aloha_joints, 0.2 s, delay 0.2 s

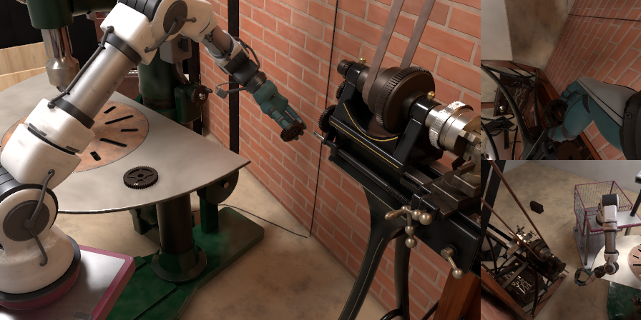R joints 31 47 17 86 -73 64 1, 818 -489 935, -61 -73 -31, 67 -26 -70, 60, tips 15 10 125, 21 85 125, 3 85 125, -12 79 122. Camera -241 -648 1568, 80 22 -56, 27 -96 0
[0.537, 0.814, 0.302, 1.499, -1.273, 1.110, 0.025, 0.63, 0.015, 0.010, 0.125, 0.021, 0.085, 0.125, 0.003, 0.085, 0.125, -0.012, 0.079, 0.122]

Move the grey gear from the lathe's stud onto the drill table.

[0.694, 0.726, 0.459, 1.621, -1.128, 0.920, -0.083, 0.47, 0.016, 0.041, 0.119, 0.020, 0.064, 0.123, 0.004, 0.072, 0.123, -0.012, 0.079, 0.122]
